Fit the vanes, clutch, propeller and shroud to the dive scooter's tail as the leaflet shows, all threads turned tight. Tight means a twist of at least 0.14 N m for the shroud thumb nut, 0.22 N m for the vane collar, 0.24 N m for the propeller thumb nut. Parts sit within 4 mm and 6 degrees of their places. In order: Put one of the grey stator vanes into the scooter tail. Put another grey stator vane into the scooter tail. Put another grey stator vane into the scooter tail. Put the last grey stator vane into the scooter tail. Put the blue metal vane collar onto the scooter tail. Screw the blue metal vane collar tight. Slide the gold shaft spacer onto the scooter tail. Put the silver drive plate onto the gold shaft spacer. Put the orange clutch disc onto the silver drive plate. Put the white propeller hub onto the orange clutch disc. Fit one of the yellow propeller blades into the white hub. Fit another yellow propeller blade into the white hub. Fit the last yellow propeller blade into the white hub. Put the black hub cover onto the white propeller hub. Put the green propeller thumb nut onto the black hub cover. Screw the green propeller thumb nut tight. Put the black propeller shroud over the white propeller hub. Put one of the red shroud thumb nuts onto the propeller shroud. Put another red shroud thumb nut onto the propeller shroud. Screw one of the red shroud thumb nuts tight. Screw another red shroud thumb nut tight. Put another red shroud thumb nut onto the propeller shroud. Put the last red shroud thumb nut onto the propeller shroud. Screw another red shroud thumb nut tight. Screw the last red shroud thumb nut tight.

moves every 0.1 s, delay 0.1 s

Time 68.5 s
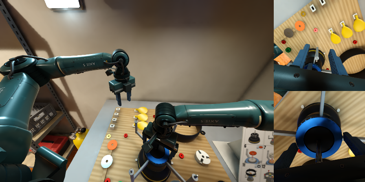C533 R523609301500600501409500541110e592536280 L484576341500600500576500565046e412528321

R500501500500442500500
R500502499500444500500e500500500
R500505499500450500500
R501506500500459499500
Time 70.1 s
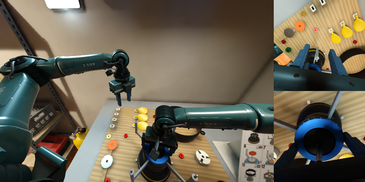C533 R523612301500600501406500534108e592539280 L484576341500600500576500565046e412528321

R500501501500557500500
R500501501500556500500
R499501501500556501500
R499501501500557501500
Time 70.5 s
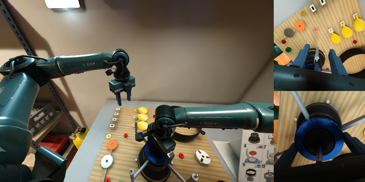C533 R523611301500600501463500593108e592538280 L484575341500600500576500565046e412528321

R499501502500557501500
R499501502500556501500e500499500
R499501502500556501500
R499501502500556500500
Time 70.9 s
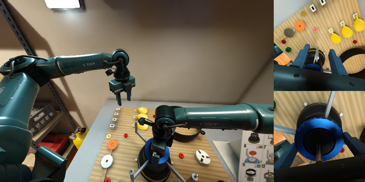C533 R523612301500600500545500589108e592539280 L484575341500600500576500565046e412528321

R499501503500556500500
R500501503500556501500
R500501503501557501500
R500501503501557500500e500500500
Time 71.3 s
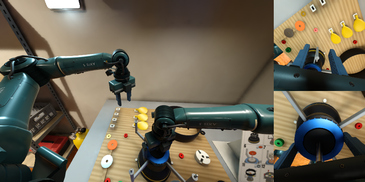C533 R523612301500600500597500526108e592540280 L485576341500600500576500565046e413528321

R500501503501556500500
R500501503501556500500
R501501503501556500500
R501501503501556500500
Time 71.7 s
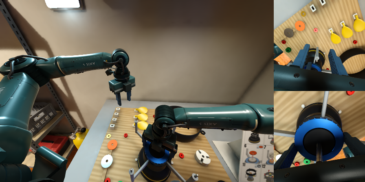C533 R522611301500600500583500444108e592540280 L484575341500600500576500565046e412528321

R501501503500557500500e500499500
R501501503500553500500
R501501502501533500500
R502501502501512500500
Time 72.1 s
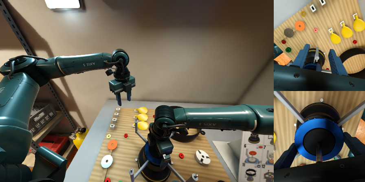C533 R522612301500600500515500401108e593540280 L485575341500600500576500565046e413528321

hold
hold
R502499502501500500510
R501497502501496500500
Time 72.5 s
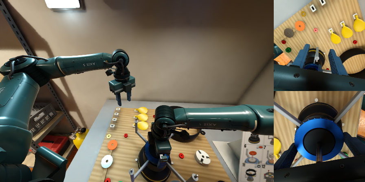C533 R522612301499600500506500400108e593541280 L485576341500600500576500565046e413528321

R500495501500482500500
R500493501500467500500
R500495501501456500500
R500497501501450500500
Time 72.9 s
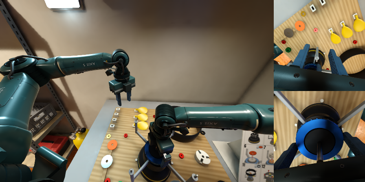C533 R523610301499600500532500405110e593540280 L484576341500600500576500565046e412528321

R500499501500448500500
R500499501500447500500
R500500500500447500500
R499500499500447499500e498496501
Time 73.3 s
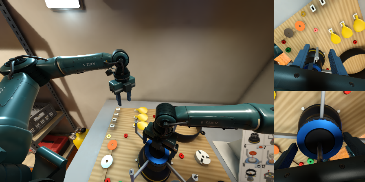C533 R523609301499600500589501455110e593540280 L484576341500600500576500565046e412528321

R499500499500447499500
R500500500500447500500
R500500500500446500500
R500500500500447500500
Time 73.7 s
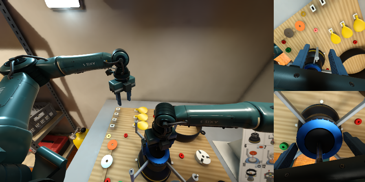C533 R523609301500600500594500534110e593538280 L485575341500600500576500565046e413528321

R501501500500447500500
R501501500500447500500
R501500500500447500500e500498500
R500500501500447500500
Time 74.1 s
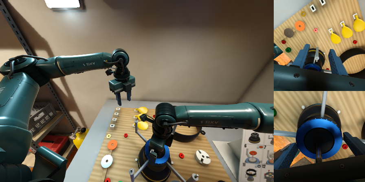C533 R523609301500600500540500592110e593539280 L485575341500600500576500565046e413528321

R500500501500447500500
R500501501501447500500
R500501501501447500500
R500502501500448500500
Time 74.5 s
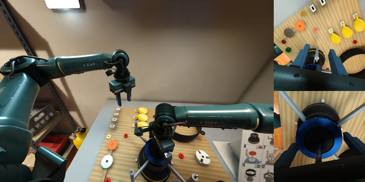C533 R523610301500600500461500592110e593539280 L484576341500600500576500565046e412528321

R500505501500453500500
R500507500500461500500e498500501
R500505500500476500500
R500502500500490500492
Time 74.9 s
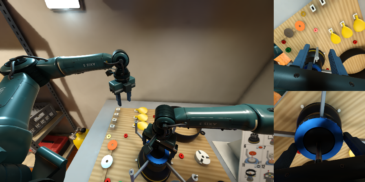C533 R523612301500600500411500545110e592540280 L484576341500600500576500565046e412528321

R500502500500499501500
R499501500500506501500
R499501500500524501500
R499501500500542501492
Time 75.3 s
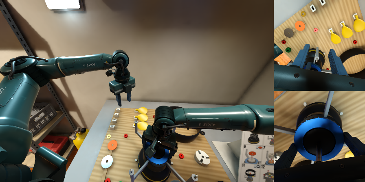C533 R523613301500600500408500540108e592540280 L484576341500600500576500565046e412528321

R499501500500551501500
R499501500500554501500
R499501500500555501500
R498501501500556501500e500499500
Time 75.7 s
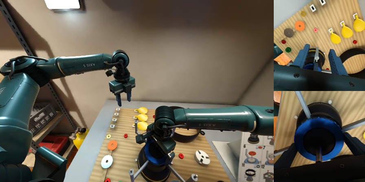C533 R523613301500600500456500590108e593541280 L484576341500600500576500565046e412528321

R498501501500556501500
R498501502501555500500
R498501502501555500500
R498501503501555501500
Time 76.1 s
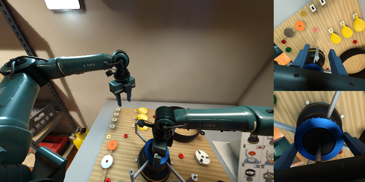C533 R523613301500600500537500593108e593541280 L484576341500600500576500565046e412528321

R498501503501555501500
R499501503501552500500
R499501504501532500500e499499500 Le501500500
R499501504501512500500
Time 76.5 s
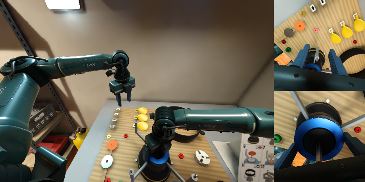C533 R523613300500600500593500537108e593543280 L484576341500600500576500565046e412528321

hold
hold
R500501504501513500500
R500501504501525500500
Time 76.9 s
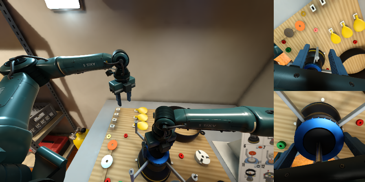C533 R523612300500600500596500528108e593542280 L484576341500600500576500565046e412528321

R500501504501529500500
R500501504501527500500
R500501504501517500500
hold
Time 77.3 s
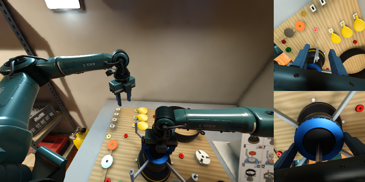C533 R522612300500600500600500490108e593543280 L484576341500600500576500565046e412528321

hold
R501501504501513500500
R501501504501525500500
R501501504501529500500
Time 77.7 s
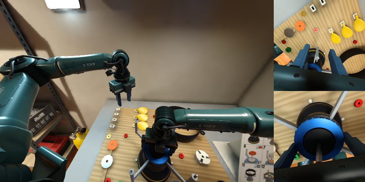C533 R522612300500600500598500479108e593543280 L484576341500600500576500565046e412528321

R501501504501527500500
R501501504501518500500
hold
hold
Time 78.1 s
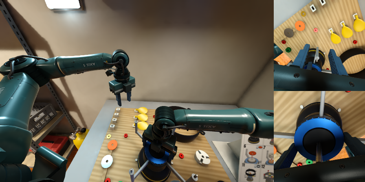C533 R522612300499600500584500446108e593544280 L484576341500600500576500565046e412528321

R502501504501513500500e499497501
R502501504501526500500
R502501504501530499500
R502501504501528499500
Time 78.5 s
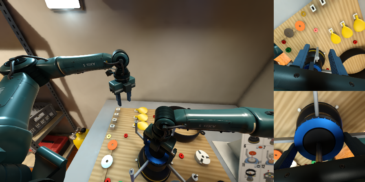C533 R522612301499600500572500431108e593543280 L485576341500600500576500565046e413528321

R502501503500518499500
hold
hold
R502501503500514499500
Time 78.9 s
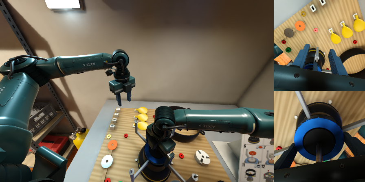C533 R522612301499600500553500415108e593544280 L485576341500600500576500565046e412528321

R502501503500526499500
R502501503500530499500
R502501503500528499500
R503501502500518499500
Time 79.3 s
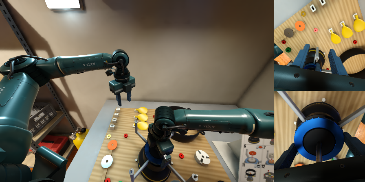C533 R522612301499600500525500403108e593544280 L485576341500600500576500565046e412528321

hold
hold
hold
R502499502500500499510
R503497502500497499500
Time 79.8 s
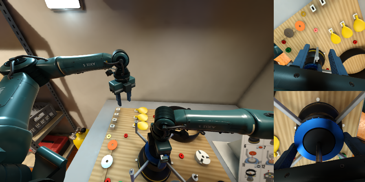C533 R522612301499600500511500401108e593545280 L485576341500600500576500565046e413528321

R502494502500483500500
R500492501500467500500
R500494501500457499500
R500497501500452499500
